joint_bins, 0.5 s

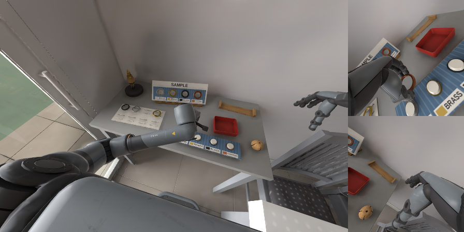R joints 38 111 -42 103 -79 47 -165, 533 -395 253, -1 1 -100, 100 -3 -1, 96, tips 17 -13 122, 29 106 123, 6 107 124, -18 107 121. L joints 26 29 -52 119 10 -85 54, 501 18 69, -1 1 -100, -98 21 1, 49, tips 16 -13 124, 26 -78 125, 6 -78 125, -13 -41 59. Torso joints 696. Base. Camera 124 20 595, 61 17 -78, 26 -96 0

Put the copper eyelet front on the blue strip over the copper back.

128 128 128 128 128 128 128 255 128 128 128 128 128 128 128 128 128 128 128 128 154 78 94 92 116 122 139 89 128 128 128 128 128 128 128 128 128 128 128 128 128 128 128 128
